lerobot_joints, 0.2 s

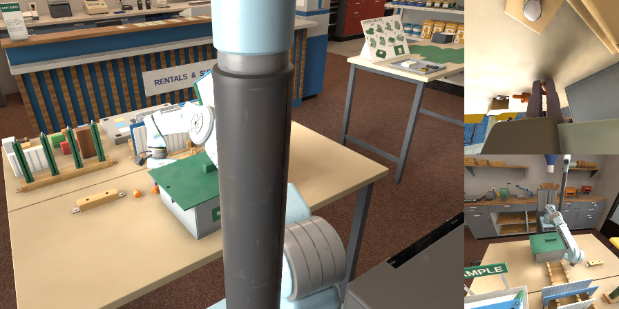R joints 10 75 29 44 -42 99 18, 706 40 17, -31 28 -91, -68 -73 1, 6. Torso joints 511. Base. Camera -238 309 661, 74 -45 -50, -53 -85 -3
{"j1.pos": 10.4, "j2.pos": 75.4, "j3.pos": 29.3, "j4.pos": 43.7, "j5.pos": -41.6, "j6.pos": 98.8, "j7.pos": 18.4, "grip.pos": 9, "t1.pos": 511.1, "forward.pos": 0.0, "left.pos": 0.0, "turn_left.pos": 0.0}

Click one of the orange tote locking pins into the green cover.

{"j1.pos": 10.5, "j2.pos": 75.0, "j3.pos": 29.2, "j4.pos": 43.9, "j5.pos": -41.6, "j6.pos": 99.1, "j7.pos": 18.3, "grip.pos": 0, "t1.pos": 511.2, "forward.pos": 0.0, "left.pos": 0.0, "turn_left.pos": 0.0}
